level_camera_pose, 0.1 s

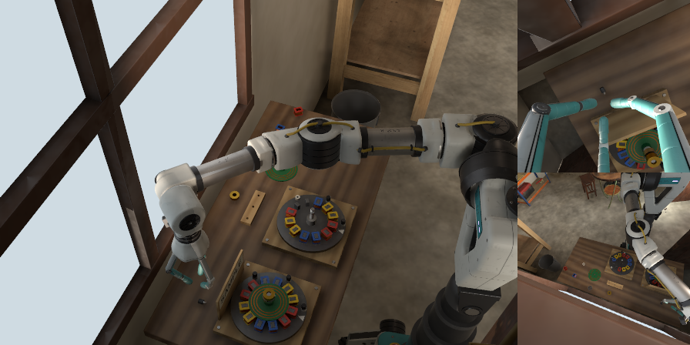R -157 1257 697, 2 100 0, 97 -2 25, 26, tips 0 -19 200, 17 10 199, -17 10 199. Base. Camera 1386, 0 77 64, 100 0 0
R461814424502600500597498525026t500500500i500500500m500500500 B500500500

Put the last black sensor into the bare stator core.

R458830424500600500600500507026t500499499
